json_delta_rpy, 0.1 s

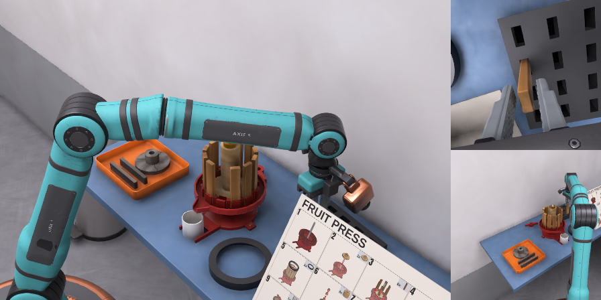R 762 -283 125, 0 0 -100, 98 22 0, 25. Camera 114 -1301 1165, 30 75 -59, 93 -37 0

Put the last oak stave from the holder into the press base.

{"arm": {"position": {"x": 0.0, "y": 0.0, "z": -0.3}, "grip": 0.00}}
